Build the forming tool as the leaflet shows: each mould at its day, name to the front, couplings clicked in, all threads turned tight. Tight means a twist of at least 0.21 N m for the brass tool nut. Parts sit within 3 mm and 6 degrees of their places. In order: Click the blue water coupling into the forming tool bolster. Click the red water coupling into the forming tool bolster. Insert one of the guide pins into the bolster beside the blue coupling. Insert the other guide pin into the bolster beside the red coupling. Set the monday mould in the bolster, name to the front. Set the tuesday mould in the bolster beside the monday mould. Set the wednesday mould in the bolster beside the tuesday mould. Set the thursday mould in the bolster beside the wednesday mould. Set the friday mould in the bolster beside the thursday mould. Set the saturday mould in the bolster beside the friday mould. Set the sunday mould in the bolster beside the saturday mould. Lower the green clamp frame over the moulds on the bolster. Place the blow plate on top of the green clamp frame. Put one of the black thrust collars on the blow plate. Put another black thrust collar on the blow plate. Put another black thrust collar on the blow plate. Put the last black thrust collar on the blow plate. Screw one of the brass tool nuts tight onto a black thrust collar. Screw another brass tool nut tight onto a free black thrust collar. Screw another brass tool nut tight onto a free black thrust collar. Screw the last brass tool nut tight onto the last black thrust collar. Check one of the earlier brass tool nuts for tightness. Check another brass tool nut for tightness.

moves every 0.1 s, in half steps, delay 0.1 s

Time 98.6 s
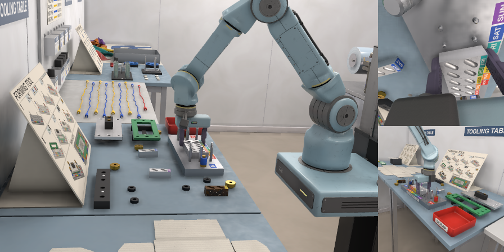C516 R503612584499600500598501519057e553500568

hold
R501502498498500499511
hold
hold
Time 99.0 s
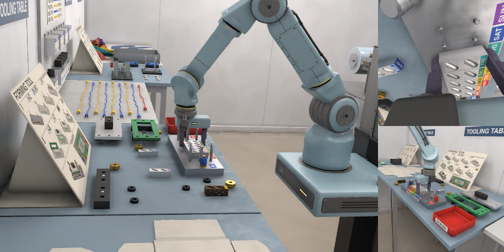C516 R503613584499600499598501519065e553500568

hold
R500498500
R500488500
R496474499
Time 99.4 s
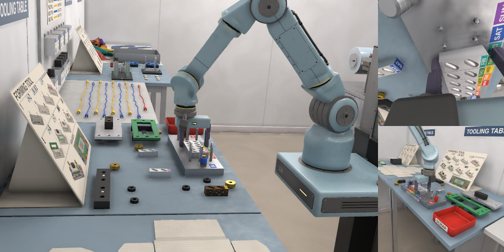C516 R503612584500600499598501519069e554499568

R482462495500498500500
R464458489502496501500
R439470482502494501500
R418484475500494500500
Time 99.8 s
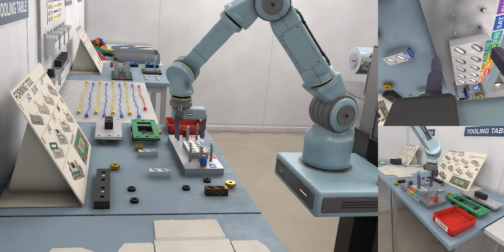C516 R495604582499600500598501521069e554499567

R406500471500492500500
R406506471500490500500
R415514475500492500500
R427520479500494500500
